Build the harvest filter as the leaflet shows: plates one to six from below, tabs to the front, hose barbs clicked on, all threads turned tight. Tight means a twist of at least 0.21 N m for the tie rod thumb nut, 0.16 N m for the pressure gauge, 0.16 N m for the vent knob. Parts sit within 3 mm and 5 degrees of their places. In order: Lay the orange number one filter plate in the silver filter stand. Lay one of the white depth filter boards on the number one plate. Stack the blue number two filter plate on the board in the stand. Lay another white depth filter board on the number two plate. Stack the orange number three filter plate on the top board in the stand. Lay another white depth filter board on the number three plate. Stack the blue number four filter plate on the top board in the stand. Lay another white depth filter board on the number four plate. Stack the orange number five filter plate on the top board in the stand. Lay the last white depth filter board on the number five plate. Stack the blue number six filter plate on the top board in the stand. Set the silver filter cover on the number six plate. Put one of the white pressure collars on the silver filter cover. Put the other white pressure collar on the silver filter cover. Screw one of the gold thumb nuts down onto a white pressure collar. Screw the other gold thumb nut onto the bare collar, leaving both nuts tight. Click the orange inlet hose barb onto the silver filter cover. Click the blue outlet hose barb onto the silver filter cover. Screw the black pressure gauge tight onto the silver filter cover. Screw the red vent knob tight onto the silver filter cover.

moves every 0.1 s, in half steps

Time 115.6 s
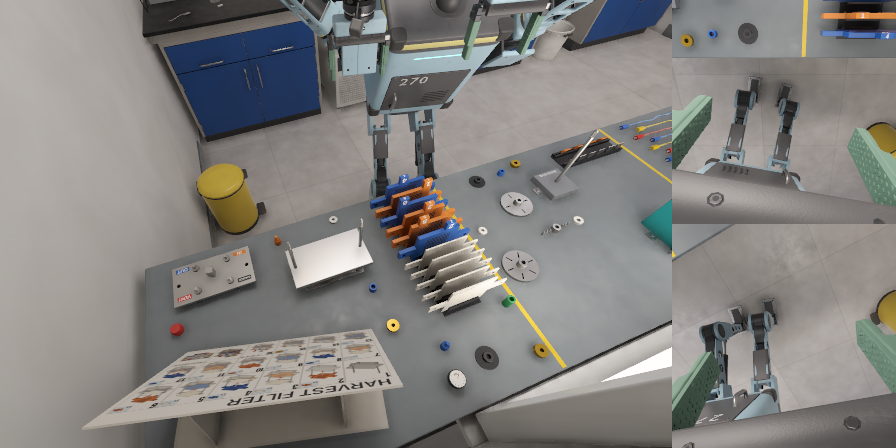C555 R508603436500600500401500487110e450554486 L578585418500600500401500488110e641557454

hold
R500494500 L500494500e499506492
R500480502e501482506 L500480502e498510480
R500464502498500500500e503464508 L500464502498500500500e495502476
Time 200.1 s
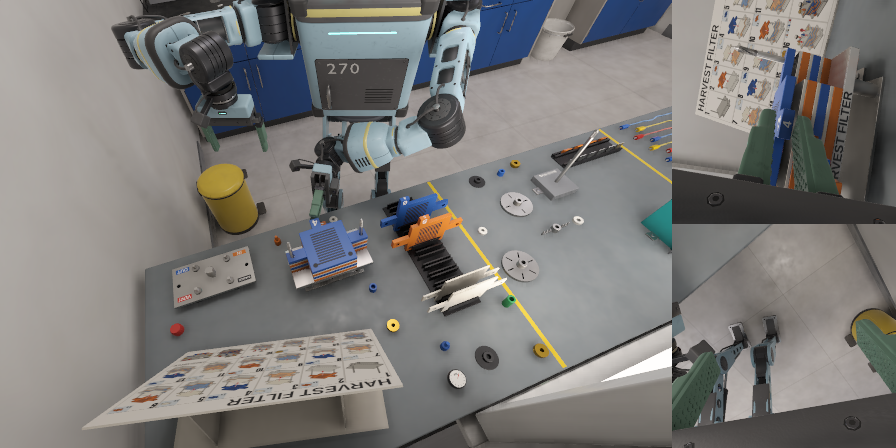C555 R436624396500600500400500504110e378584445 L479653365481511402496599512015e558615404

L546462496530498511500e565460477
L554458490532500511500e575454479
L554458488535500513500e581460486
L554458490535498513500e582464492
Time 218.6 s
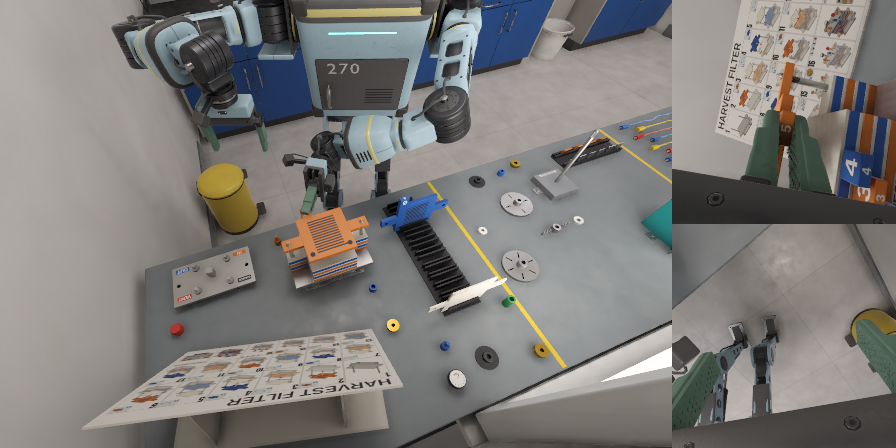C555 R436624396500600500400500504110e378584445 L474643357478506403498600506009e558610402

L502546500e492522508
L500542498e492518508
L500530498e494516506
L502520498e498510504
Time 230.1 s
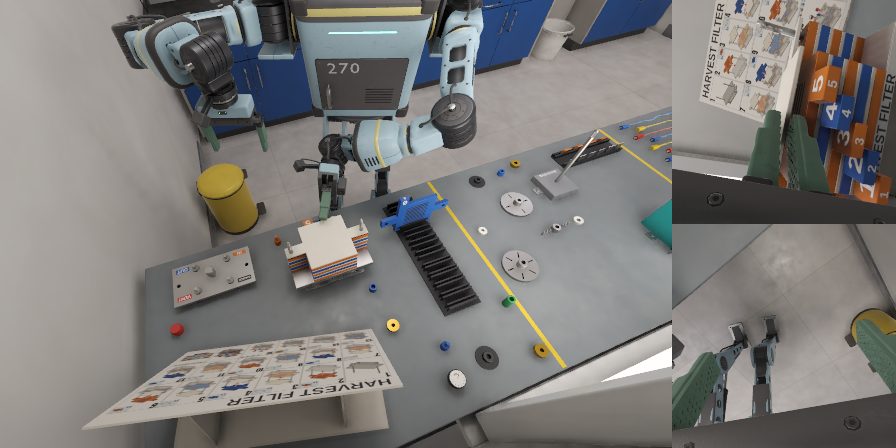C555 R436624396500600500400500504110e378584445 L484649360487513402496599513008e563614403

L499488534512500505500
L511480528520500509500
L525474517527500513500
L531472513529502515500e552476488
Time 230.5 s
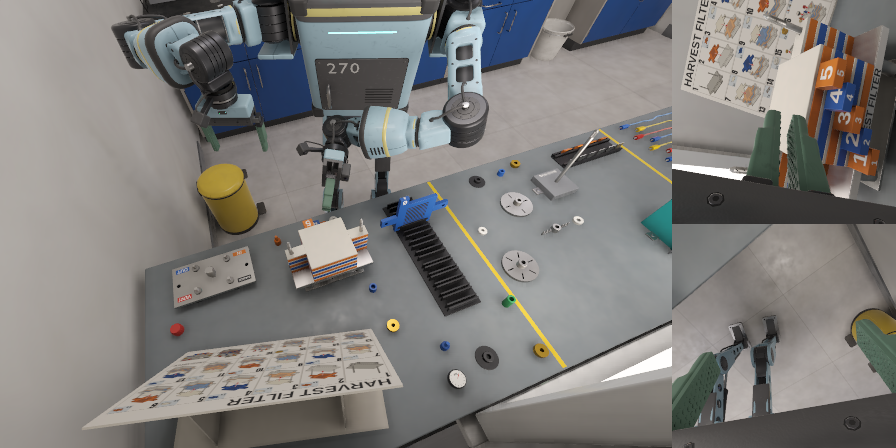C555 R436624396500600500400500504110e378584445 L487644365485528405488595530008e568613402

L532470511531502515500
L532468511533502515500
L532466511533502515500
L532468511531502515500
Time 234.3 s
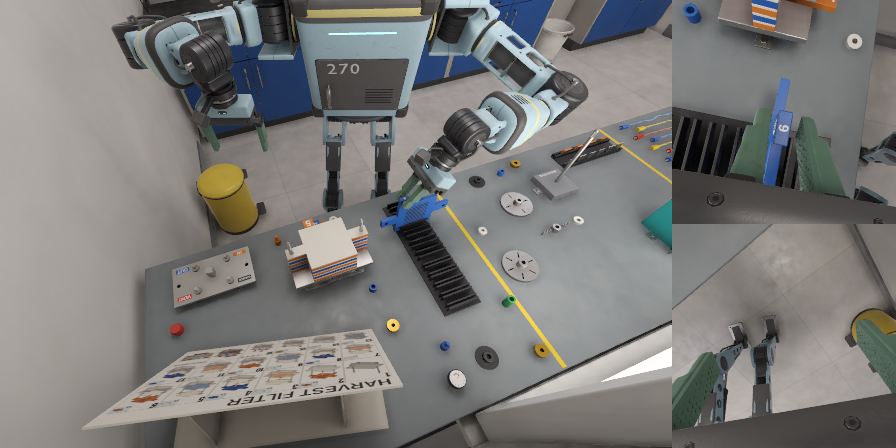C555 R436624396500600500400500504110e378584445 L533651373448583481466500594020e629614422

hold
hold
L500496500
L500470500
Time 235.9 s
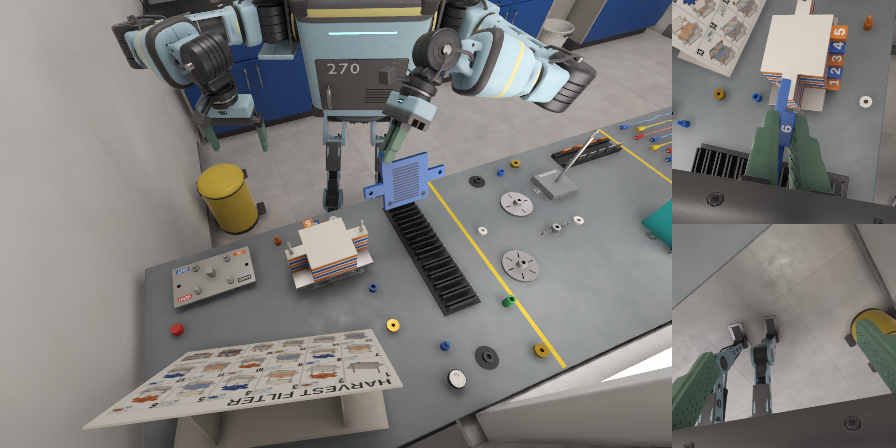C555 R436624396500600500400500504110e378584445 L518614371459575448469542585009e615595408

L462502498465500487500
L462504498465500487500
L462506498465500487500
L462508496465500487500
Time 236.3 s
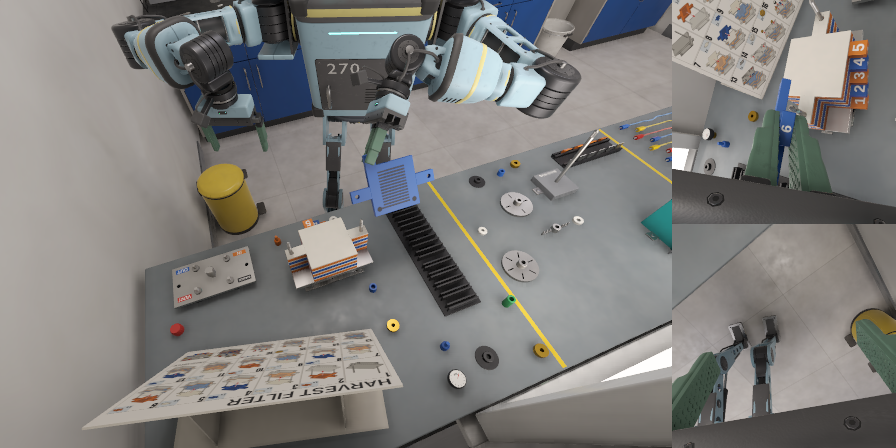C555 R436624396500600500400500504110e378584445 L509615371466562429474566570009e605595404

L462508494465500487500e449496484
L456514490465500485500
L451520484465500487500
L445528480467500487500
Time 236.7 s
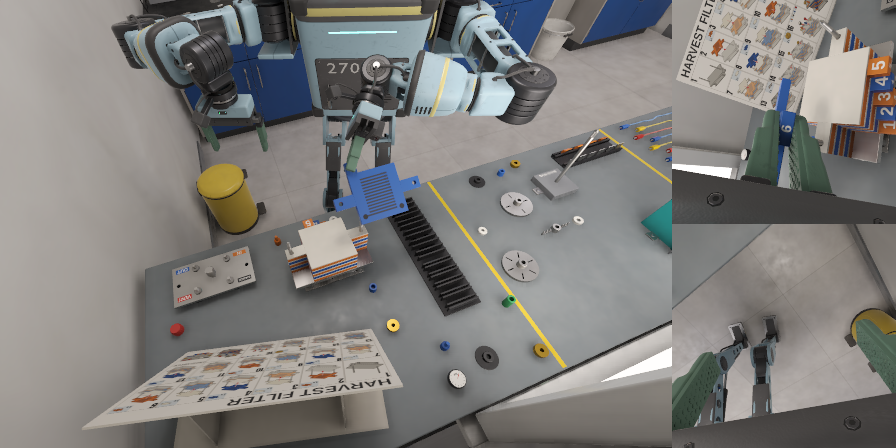C555 R436624396500600500400500504110e378584445 L499619368471544415481584550009e593596400

L439530479465500487500
L431536475465500487500e416518492
L427542471465500487500e412520498
L425546467465500487500e410526504
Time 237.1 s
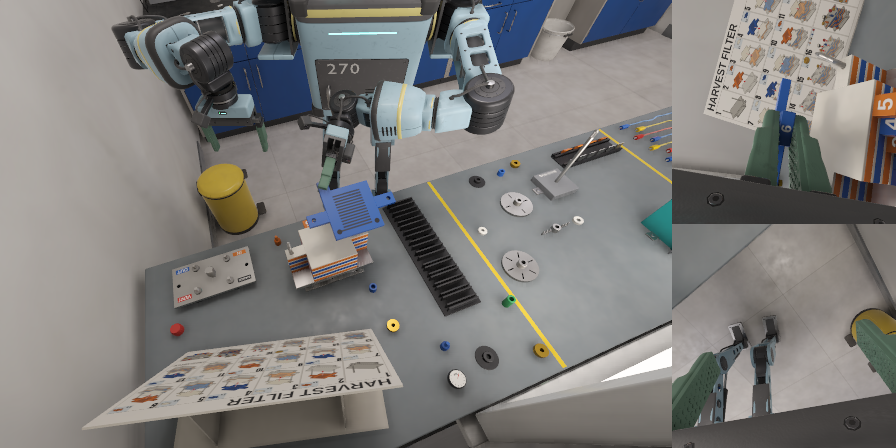C555 R436624396500600500400500504110e378584445 L483627362474523406490596526009e575601399

L427544467467500487500e412528512
L439540473474500489500e425528515
L453530478480500491500e443522514
L475520487490500494500e468514507
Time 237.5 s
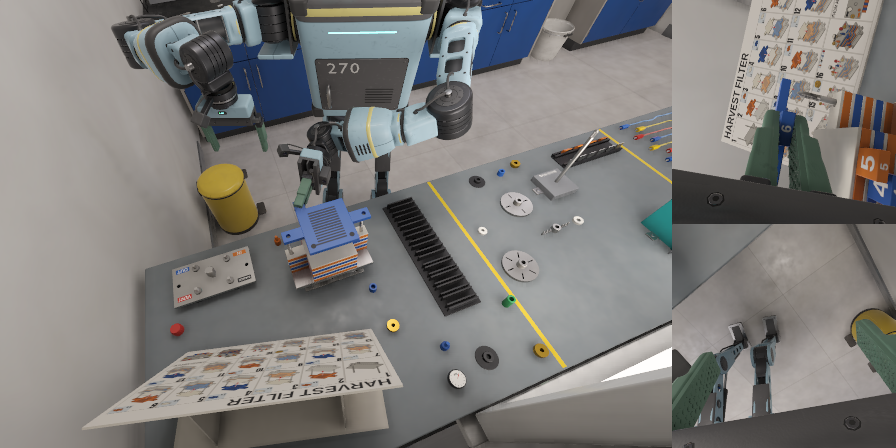C555 R436624396500600500400500504110e378584445 L471635357476507403497600508009e558606402

L492506494496500498500
L500498498
hold
hold
hold
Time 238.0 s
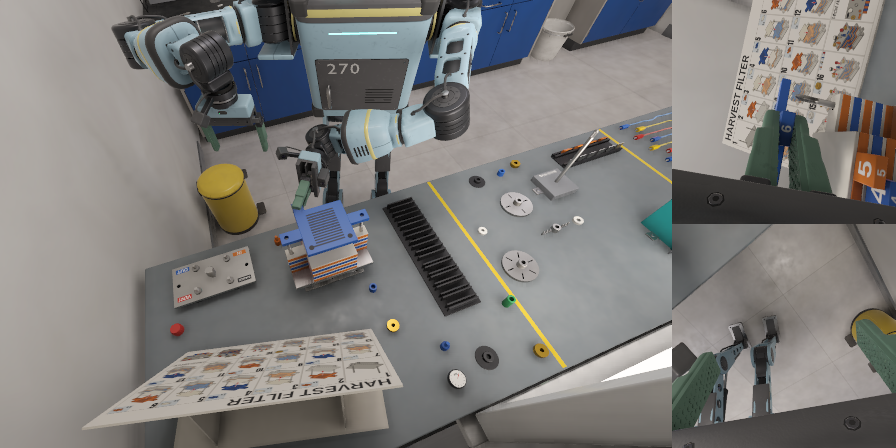C555 R436624396500600500400500504110e378584445 L470635356476506403497600507009e557607402

L500506500
L500512500502498498500
L500516502
L500516502500500498500
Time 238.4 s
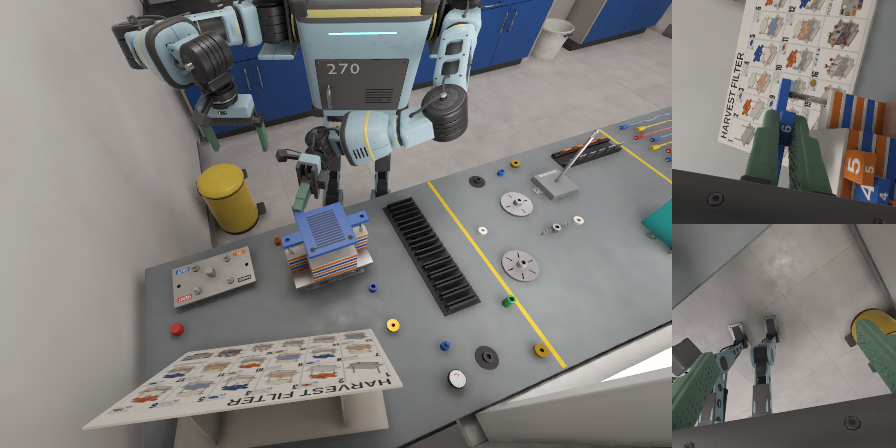C555 R436624396500600500400500504110e378584445 L470638356476507403498600508009e556608402

L500522500
L500530500
L500532500
L500530500
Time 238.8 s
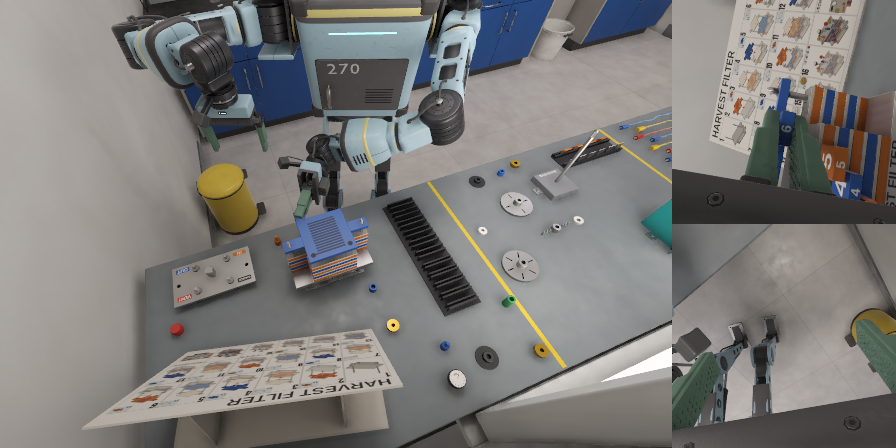C555 R436624396500600500400500504110e378584445 L470644356476507403498600508009e556612403

L500526502
L500520502e494506504
L500510502
hold
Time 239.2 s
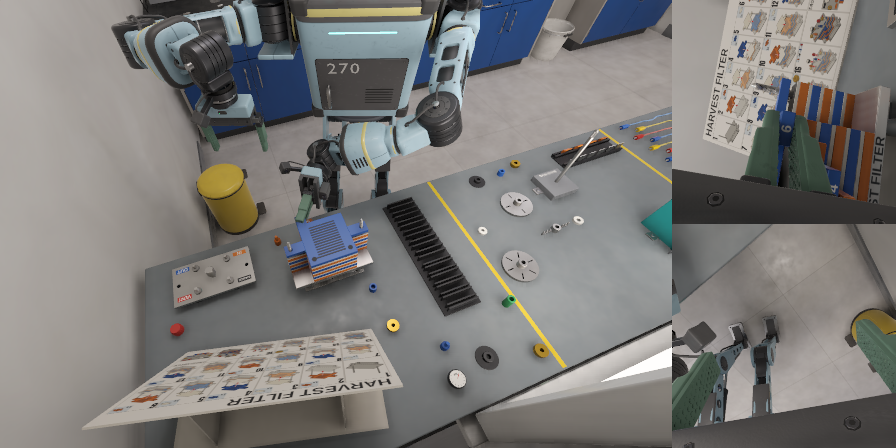C555 R436624396500600500400500504110e378584445 L471648356476507403498600508009e555614404

hold
L500500502500500500510
L500500502500500500506
hold
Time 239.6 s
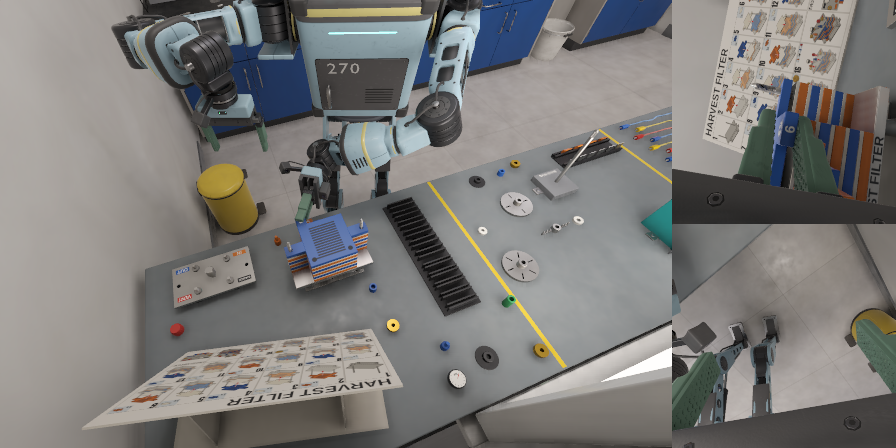C555 R436624396500600500400500504110e378584445 L470648356476507403498600508015e555614404

L500500500
L496500508
L491498524
L498496538504500500500
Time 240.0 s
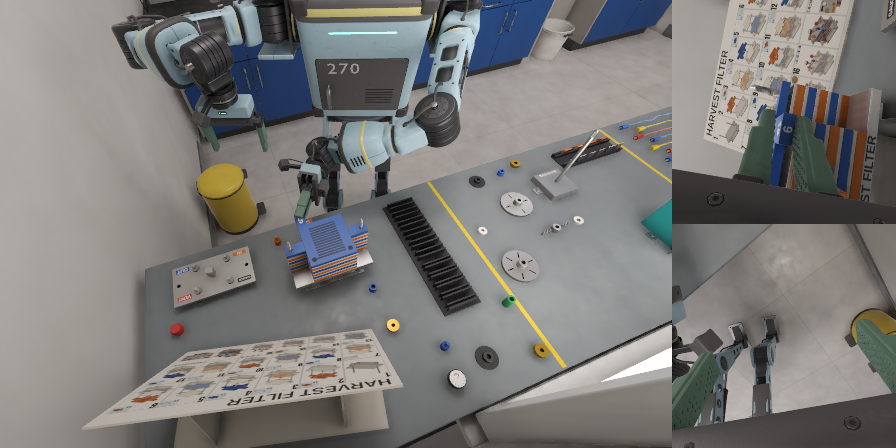C555 R436624396500600500400500504110e378584445 L469648360476507403498600508015e554614405

L516492541512498499500
L541488532522494499500e537484486
L565484525530492499500e559476481
L579480521534492499500e573476481
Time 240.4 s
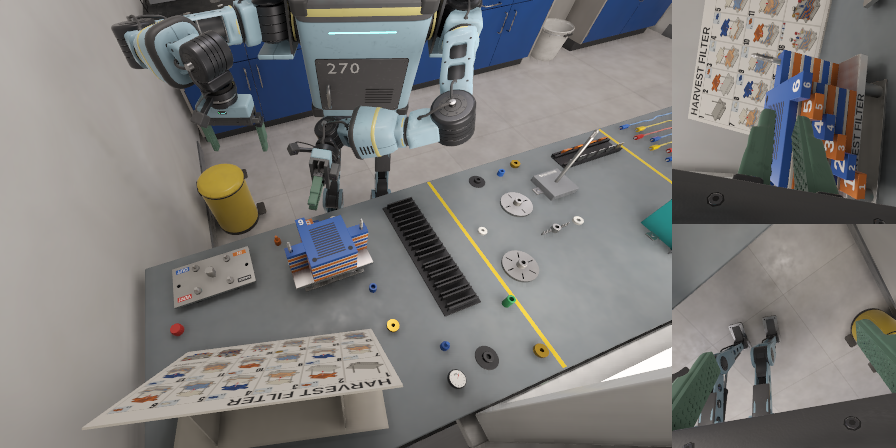C555 R436624396500600500400500504110e378584445 L480645367480525405498597526015e562612402

L583480520536492500500e577478485
L583480522536492500500e578478491
L583478522536492498500
L583480522536492498500
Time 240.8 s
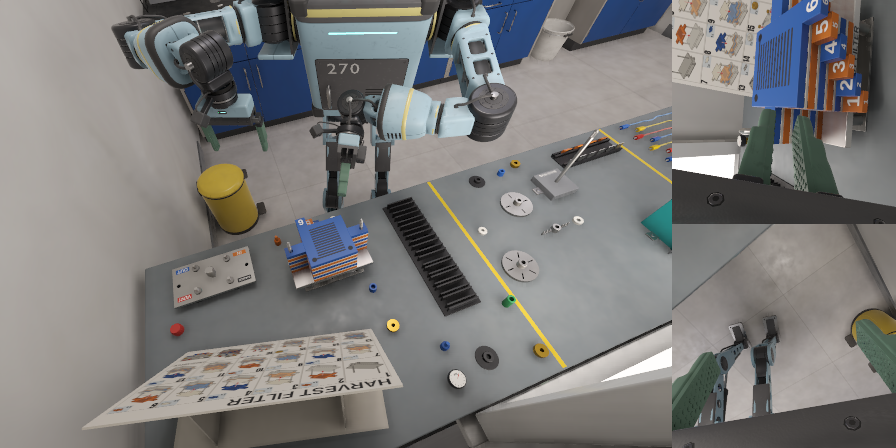C555 R436624396500600500400500504110e378584445 L498640372485550415497586551015e579607400

L583484522536490498500
L583488524536490498500
L583494524536492498500e575484513
L583500526536492498500
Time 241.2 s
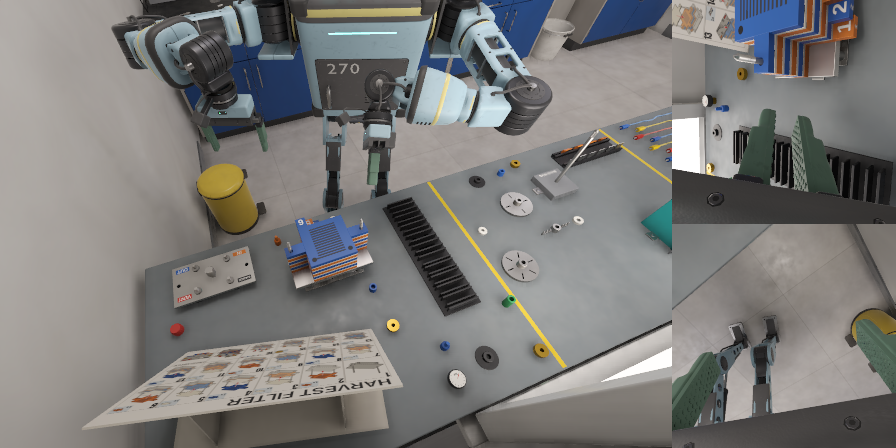C555 R436624396500600500400500504110e378584445 L516638378491571430494569572015e596604402

L583504526536492498500
L581508527536492498500
L581510527536492498500
L581512527538492498500
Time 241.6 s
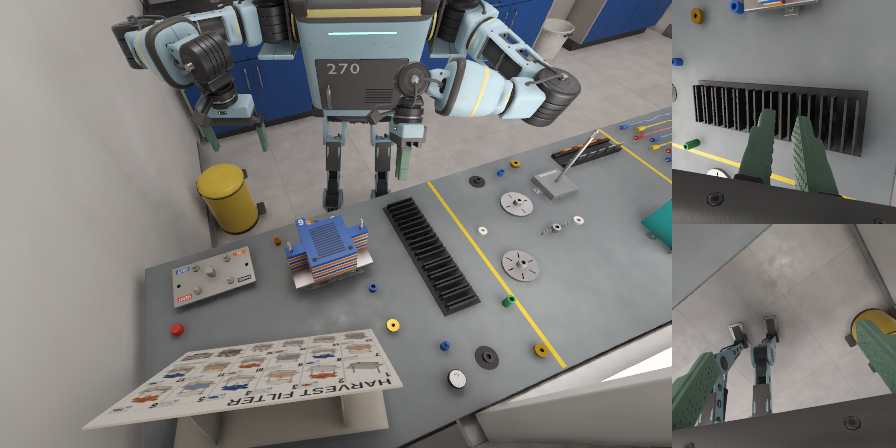C555 R436624396500600500400500504110e378584445 L535640383495588452491547588015e612603408

L581514529538492498500
L581512529536490498500e566490541
L581510529534490499500
L579510529534492499500
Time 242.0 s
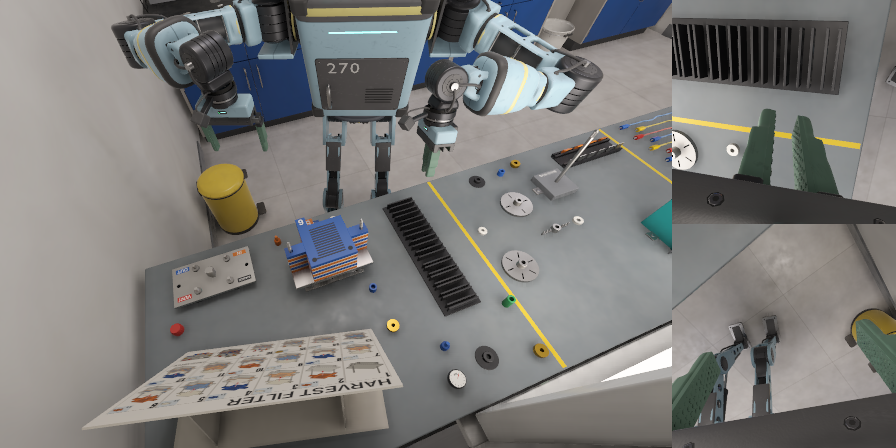C555 R436624396500600500400500504110e378584445 L553642390499597477485522596015e627602417

L577512529536494498500
L569508523532494499500
L555504520524494499500
L535502513516496499500
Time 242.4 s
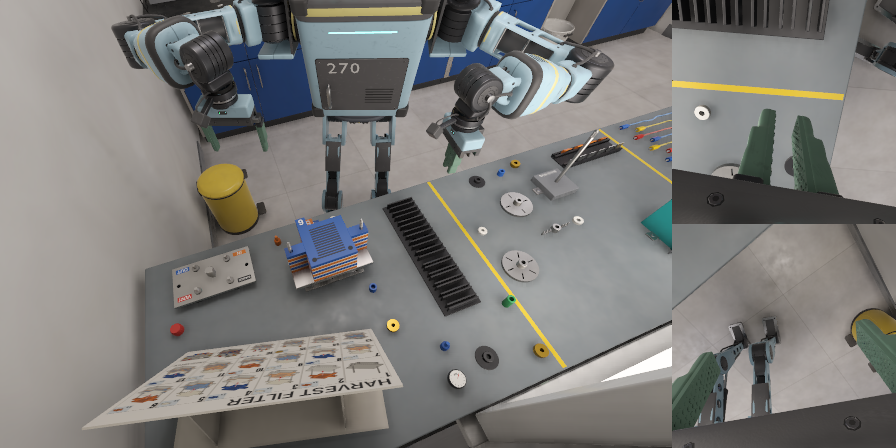C555 R436624396500600500400500504110e378584445 L566644395500600498481502598015e636601426

L514502505
hold
L500500500
hold
B504499502
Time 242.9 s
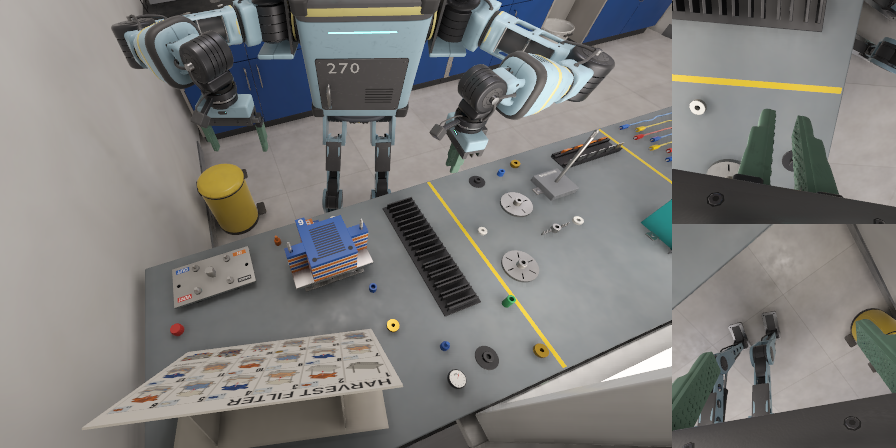C555 R436624396500600500400500504110e378584445 L567644395500600500480500598015e637601427

B516497506
B530494511
B539493513
B537493512
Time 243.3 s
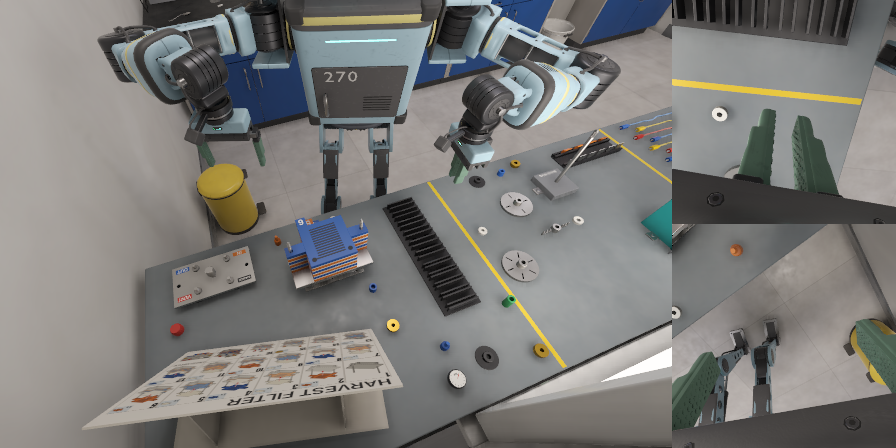C555 R436624380500600500400500501110e377584430 L567644383500600500477500597015e637601419

B524495508
hold
hold
hold
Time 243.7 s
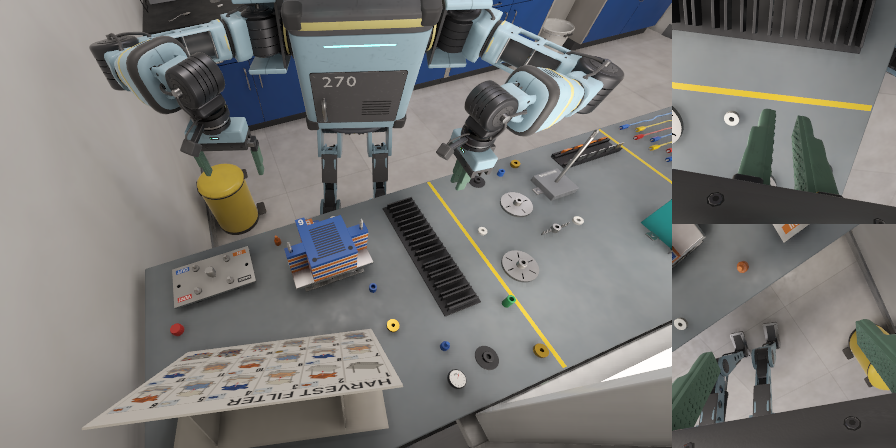C555 R436624377500600500400500500110e376584422 L568644381500600500476500597015e636601415

hold
hold
hold
hold
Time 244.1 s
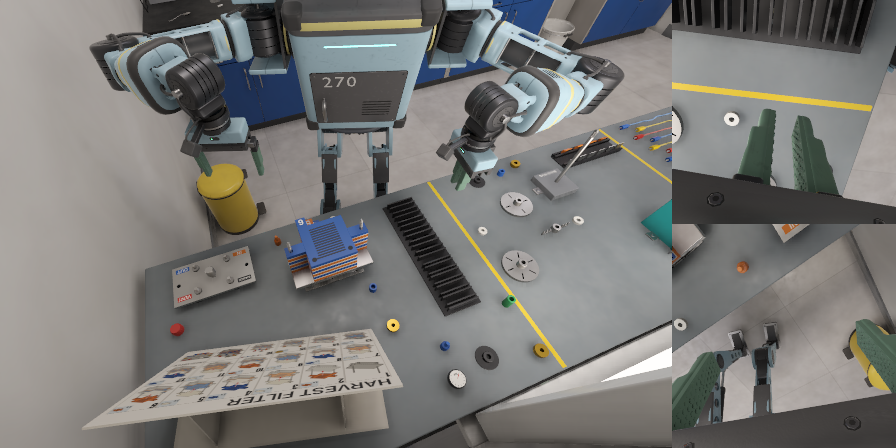C555 R436624376500600500400500500110e376584423 L568644380500600500476500597015e636601415

R488520482500494500460
R476544458500490500460
R468560444500486500460
R462566438500484500460
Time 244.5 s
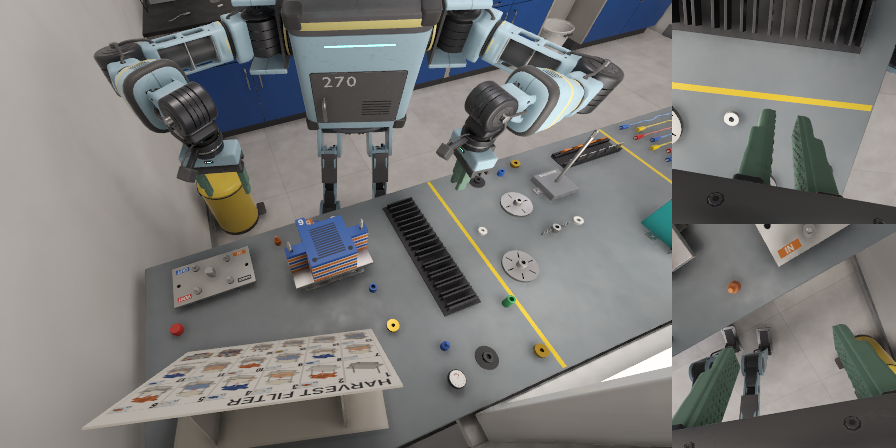C555 R431634367501600501400501491068e377587422 L568644380500600500476500597015e636601415

R460570434500484502462
R460570434498482502500
R460570434498482500500
R460570432498482500500e520520476
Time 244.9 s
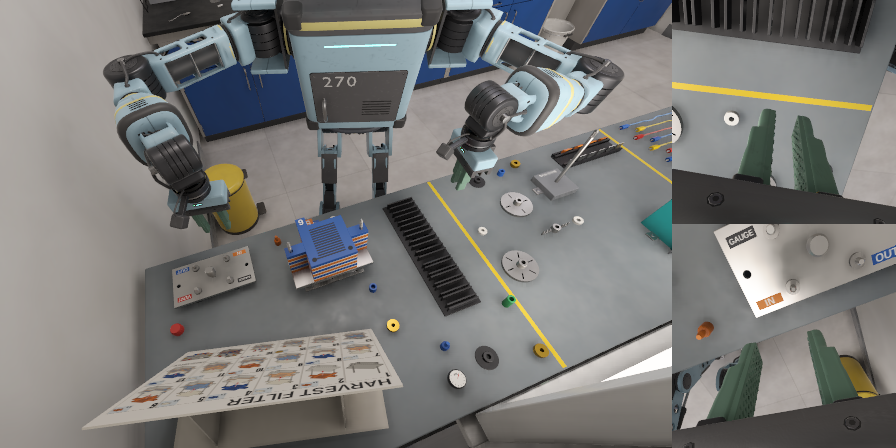C555 R422649352500600501402501478038e380593417 L568644380500600500476500597015e636601415

R462570434498482500500e524518472
R462566438498484502500
R468554448498488502500
R478540460500490500500
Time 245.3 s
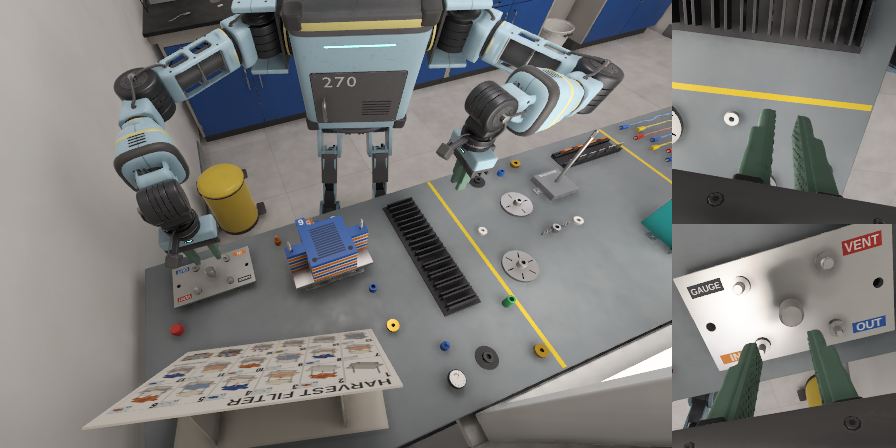C555 R415663340500600500405500468038e386598411 L568644380500600500476500597015e636601415

R488522478500494500500
hold
hold
hold
